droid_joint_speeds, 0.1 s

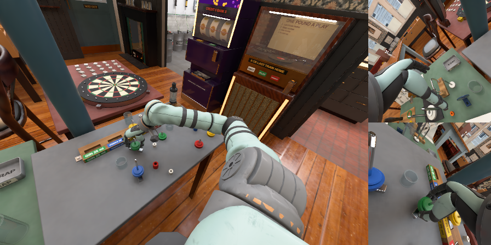R joints 27 64 -20 118 87 -75 25, 463 -260 37, 0 -1 -100, 79 62 -1, 35, tips 13 16 104, 18 63 105, 3 63 105. L joints 97 75 -61 113 109 -101 93, 516 205 284, 0 0 -100, -100 0 0, 81, tips 13 10 103, 18 -89 104, 3 -90 105. Torso joints 232. Base. Head -52 37. Camera 118 -69 514, 40 -63 -67, -78 -61 11

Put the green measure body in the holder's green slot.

[0.06, 0.01, 0.06, 0.03, 0.10, -0.13, 0.08, 0.75, 0.000, 0.000, 0.000, 0.000, 0.000, 0.000, 0.000, 0.000, 0.000, -0.02, 0.00, 0.00, 0.00, -0.01, 0.01, 0.00, 0.00, 0.000, 0.000, 0.000, 0.000, 0.000, 0.000, 0.000, 0.000, 0.000, 0.004, 0.000, 0.000, 0.00, 0.00, 0.00]
